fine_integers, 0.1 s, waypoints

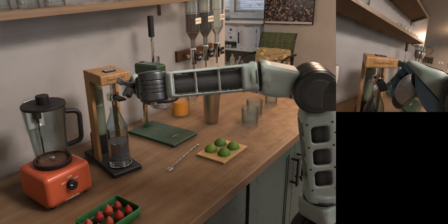R 845 122 311, 74 2 -67, 45 -76 47, 0, tips 18 38 68, 14 41 105, 5 37 63, -9 34 56, -19 32 50. Camera 2 869 634, 63 -71 -33, -76 -65 -5
84534,12227,31085,24840,9361,11080,0,1798,3755,6779,1435,4060,10475,509,3690,6272,-879,3351,5599,-1863,3234,5004

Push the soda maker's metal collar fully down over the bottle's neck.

87897,11349,30441,24817,9321,11192,0,1899,3852,6727,1465,4127,10482,515,3668,6293,-879,3352,5590,-1822,3236,5058
